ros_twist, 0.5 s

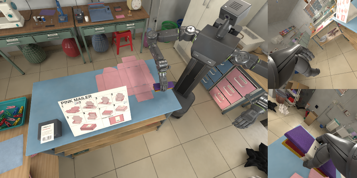R 495 -116 912, 2 2 -100, 53 85 3, 51, tips 13 5 104, 18 68 106, 4 69 105, -10 68 102, -23 70 92. L 500 385 1051, 26 -5 -97, -95 17 -26, 37, tips 13 -15 105, 18 -64 105, 3 -64 105, -10 -65 102, -23 -67 91. Base. Camera 1124 41 1777, -44 -31 -84, -65 76 6

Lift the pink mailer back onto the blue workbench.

right_twist: {linear: {x: 0.040, y: 0.190, z: -0.052}, angular: {x: -0.05, y: 0.03, z: 0.24}}
right_gripper: {position: 0.036}
right_thumb: {thumb_x: 0.002, thumb_y: -0.001, thumb_z: 0.002}
right_index: {index_x: 0.000, index_y: 0.000, index_z: 0.000}
right_middle: {middle_x: 0.000, middle_y: 0.000, middle_z: 0.000}
right_ring: {ring_x: -0.003, ring_y: 0.001, ring_z: -0.001}
right_little: {little_x: 0.000, little_y: 0.000, little_z: 0.000}
left_twist: {linear: {x: 0.000, y: 0.001, z: 0.000}, angular: {x: 0.00, y: 0.00, z: 0.00}}
left_gripper: {position: 0.037}
left_thumb: {thumb_x: 0.000, thumb_y: 0.000, thumb_z: 0.000}
left_index: {index_x: 0.000, index_y: 0.000, index_z: 0.000}
left_middle: {middle_x: 0.000, middle_y: 0.000, middle_z: 0.000}
left_ring: {ring_x: 0.000, ring_y: 0.000, ring_z: 0.000}
left_little: {little_x: 0.000, little_y: 0.000, little_z: 0.000}
cmd_vel: {linear: {x: 0.000, y: 0.000}, angular: {z: 0.000}}
